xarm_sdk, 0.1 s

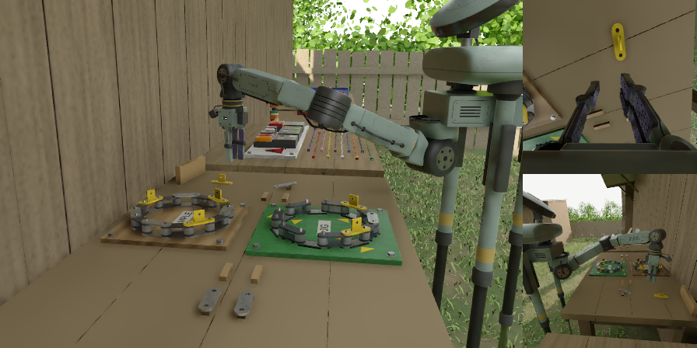R 796 -126 106, -1 0 -100, -51 -86 0, 34. Base. Camera 705 1310 412, 0 -97 -25, -100 0 0
arm.set_servo_cartesian([796.3, -125.5, 106.0, 179.8, 0.5, -30.7])
arm.set_gripper_position(243)
base.move(0.0, 0.0, 0.0)

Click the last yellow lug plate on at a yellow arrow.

arm.set_servo_cartesian([831.4, -163.8, 97.0, 180.1, 0.1, -23.6])
base.move(-0.1, 0.2, 0.0)
